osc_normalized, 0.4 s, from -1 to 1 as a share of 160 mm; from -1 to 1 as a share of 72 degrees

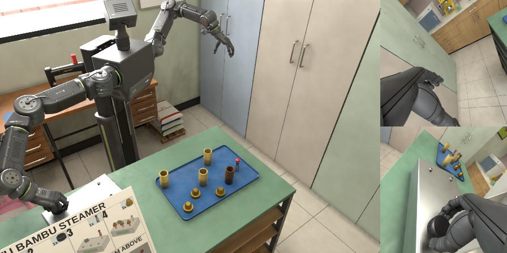R 205 -679 92, 0 0 -100, 81 59 0, 37, tips 12 12 104, 20 61 105, 5 61 106, -8 34 56, -18 32 50. L 413 389 296, 0 0 -100, -100 0 0, 81, tips 13 10 103, 18 -89 104, 3 -90 105, -11 -90 102, -24 -88 86. Base. Camera 915 -991 929, -36 70 -62, 89 45 -2

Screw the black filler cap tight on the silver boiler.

[-0.007, 0.006, 0.005, -0.002, 0.004, -0.586, 0.58, 0.019, 0.212, -0.062, -0.012, -0.081, -0.024, 0.001, -0.083, -0.040, 0.000, 0.000, -0.013, 0.005, 0.000, -0.009, -0.003, 0.003, 0.000, 0.000, 0.000, 0.000, -1.00, 0.000, 0.000, 0.000, 0.000, 0.000, 0.000, 0.000, 0.000, 0.000, 0.000, 0.000, 0.000, 0.000, 0.000, 0.000, 0.000, 0.000, 0.000]
